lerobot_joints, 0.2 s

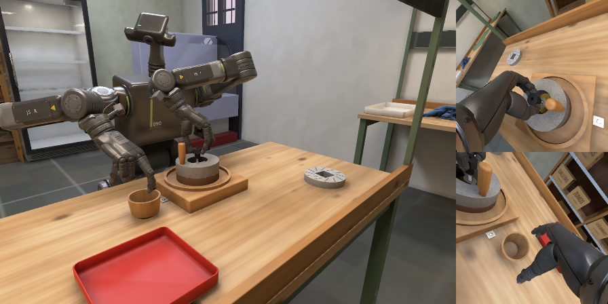R joints 73 85 -52 126 85 -64 15, 429 -311 97, 0 0 -100, 89 45 0, 96, tips 15 -12 123, 24 105 124, 6 105 125, -10 40 66, -22 39 59. L joints 122 -8 -94 96 89 -110 141, 404 -81 133, 0 0 -100, -74 -67 0, 23, tips 16 -28 124, 24 -65 125, 6 -66 125, -10 -43 56, -22 -42 51. Torso joints 178. Base. Camera 1059 -586 394, -68 66 -31, 70 72 1
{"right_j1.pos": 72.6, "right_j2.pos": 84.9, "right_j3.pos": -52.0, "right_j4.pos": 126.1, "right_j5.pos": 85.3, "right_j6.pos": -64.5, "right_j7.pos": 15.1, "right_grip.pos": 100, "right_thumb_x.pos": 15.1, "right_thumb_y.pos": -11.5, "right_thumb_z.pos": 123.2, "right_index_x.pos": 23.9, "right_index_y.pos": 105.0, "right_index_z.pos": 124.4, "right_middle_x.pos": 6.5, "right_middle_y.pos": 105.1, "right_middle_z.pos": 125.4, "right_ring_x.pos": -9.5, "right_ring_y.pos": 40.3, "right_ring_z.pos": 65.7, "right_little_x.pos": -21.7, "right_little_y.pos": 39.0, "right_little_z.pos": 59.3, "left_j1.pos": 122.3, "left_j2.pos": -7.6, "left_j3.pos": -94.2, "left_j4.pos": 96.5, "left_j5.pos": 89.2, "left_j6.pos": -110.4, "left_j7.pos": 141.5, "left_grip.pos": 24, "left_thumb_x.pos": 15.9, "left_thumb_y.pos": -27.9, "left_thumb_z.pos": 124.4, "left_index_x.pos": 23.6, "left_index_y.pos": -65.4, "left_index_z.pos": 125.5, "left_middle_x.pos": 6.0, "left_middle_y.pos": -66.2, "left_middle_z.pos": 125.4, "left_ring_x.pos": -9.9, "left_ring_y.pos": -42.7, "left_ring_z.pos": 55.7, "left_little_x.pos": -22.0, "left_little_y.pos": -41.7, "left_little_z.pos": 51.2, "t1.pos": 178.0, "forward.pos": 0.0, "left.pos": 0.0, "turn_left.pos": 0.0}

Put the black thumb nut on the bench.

{"right_j1.pos": 72.4, "right_j2.pos": 84.9, "right_j3.pos": -52.1, "right_j4.pos": 126.1, "right_j5.pos": 85.1, "right_j6.pos": -64.3, "right_j7.pos": 15.1, "right_grip.pos": 100, "right_thumb_x.pos": 15.2, "right_thumb_y.pos": -11.0, "right_thumb_z.pos": 123.1, "right_index_x.pos": 23.9, "right_index_y.pos": 105.0, "right_index_z.pos": 124.3, "right_middle_x.pos": 6.4, "right_middle_y.pos": 105.4, "right_middle_z.pos": 125.3, "right_ring_x.pos": -9.6, "right_ring_y.pos": 40.4, "right_ring_z.pos": 65.5, "right_little_x.pos": -21.7, "right_little_y.pos": 39.8, "right_little_z.pos": 58.7, "left_j1.pos": 125.2, "left_j2.pos": -7.1, "left_j3.pos": -94.2, "left_j4.pos": 94.5, "left_j5.pos": 91.0, "left_j6.pos": -109.6, "left_j7.pos": 138.3, "left_grip.pos": 8, "left_thumb_x.pos": 16.4, "left_thumb_y.pos": -40.4, "left_thumb_z.pos": 121.3, "left_index_x.pos": 22.8, "left_index_y.pos": -58.2, "left_index_z.pos": 123.4, "left_middle_x.pos": 5.9, "left_middle_y.pos": -58.6, "left_middle_z.pos": 122.8, "left_ring_x.pos": -10.0, "left_ring_y.pos": -42.2, "left_ring_z.pos": 55.7, "left_little_x.pos": -21.3, "left_little_y.pos": -40.9, "left_little_z.pos": 52.0, "t1.pos": 179.3, "forward.pos": -0.1, "left.pos": 0.2, "turn_left.pos": 0.0}
